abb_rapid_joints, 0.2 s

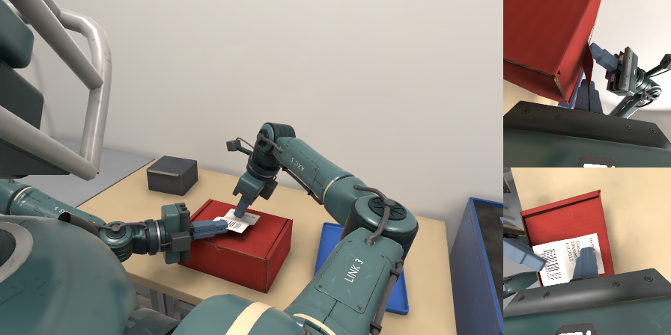R joints 88 14 -82 65 -80 79 -40, 560 9 106, -1 38 -93, 100 0 -1, 0. L joints 76 46 -106 124 -34 -39 23, 477 15 115, 72 -69 -9, 13 0 99, 0. Torso joints 386. Base. Camera -77 -280 561, 83 34 -44, 39 -92 2
T_ROB_R: MoveAbsJ [87.8,14.4,-82.4,65.2,-80.5,78.6,-40.2], vmax, fine, tool0;
T_ROB_R: g_MoveTo 0.0;
T_ROB_L: MoveAbsJ [76.0,46.4,-105.6,124.1,-33.5,-39.3,22.9], vmax, fine, tool0;
T_ROB_L: g_MoveTo 0.1;
Set_torso [385.9];
Set_base [0.0,0.0,0.0];

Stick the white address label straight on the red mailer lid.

T_ROB_R: MoveAbsJ [87.0,14.5,-82.7,65.2,-80.9,77.9,-40.5], vmax, fine, tool0;
T_ROB_L: MoveAbsJ [76.0,46.4,-105.6,124.0,-33.5,-39.1,23.0], vmax, fine, tool0;
Set_base [0.1,-0.2,0.0];
